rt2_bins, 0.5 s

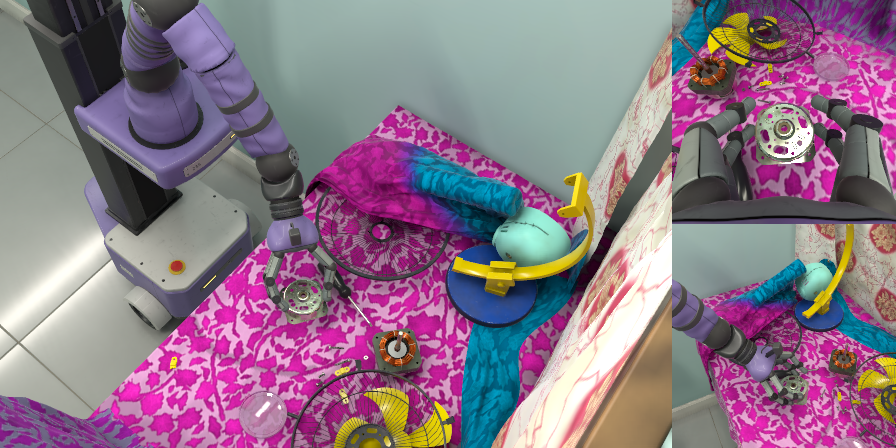R 591 -162 93, 62 -47 -63, -61 -79 0, 61, tips 18 -39 147, 18 38 147, -18 43 147, -18 -43 147. Camera 982 -598 1255, -32 43 -84, 79 62 2

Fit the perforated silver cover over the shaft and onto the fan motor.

0 146 167 173 127 128 169 131 128 128 128 128 128 128 128 124 127 128 131 128
